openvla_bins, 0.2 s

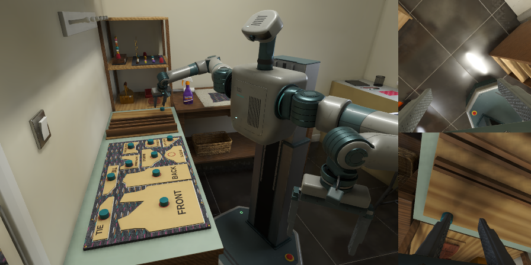R -287 -200 1772, -23 55 80, -89 21 -40, 54. L 299 263 609, 1 90 44, -92 -17 36, 128. Base. Camera 679, -1 -90 -44

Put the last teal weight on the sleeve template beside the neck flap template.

132 122 153 128 128 129 107 128 128 128 128 128 128 255 128 128 128
